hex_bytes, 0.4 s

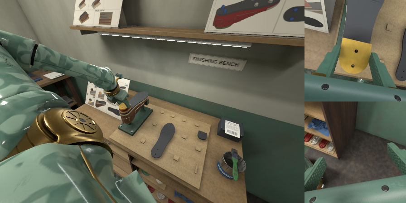R 463 549 -262, 14 61 78, 97 -24 1, 110. L -158 390 485, 18 93 33, 88 0 -47, 52. Base. Head 52 37. Camera 615, 0 61 79, 100 0 0

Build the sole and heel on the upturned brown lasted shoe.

8008008008008008000007DF80285E800800800A4F800800800800800
